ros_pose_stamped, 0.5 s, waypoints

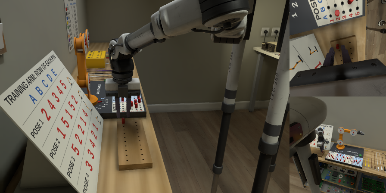R 595 41 56, 0 -1 -100, -100 0 0, 23. Camera 610 815 430, -11 -92 -37, -99 11 1
pose: {position: {x: 0.5950, y: 0.0414, z: 0.0563}, orientation: {x: 0.707, y: -0.707, z: 0.002, w: 0.002}}
gripper: {position: 0.0227}

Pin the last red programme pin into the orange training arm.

pose: {position: {x: 0.5953, y: 0.0404, z: 0.0372}, orientation: {x: 0.707, y: -0.707, z: 0.002, w: 0.002}}
